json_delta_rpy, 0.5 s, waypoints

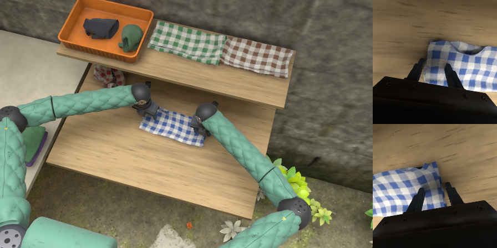R 815 -157 17, 10 7 -99, 0 -100 -7, 52. L 829 95 18, 11 -7 -99, -16 -99 5, 51. Base. Camera -19 -317 1705, 45 12 -89, 28 -96 1

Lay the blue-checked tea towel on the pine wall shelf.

{"right": {"position": {"x": 0.0, "y": 0.5, "z": -6.0}, "rotation": {"roll": 0.0, "pitch": 0.1, "yaw": -0.1}}, "left": {"position": {"x": 0.1, "y": -0.5, "z": -5.7}}}
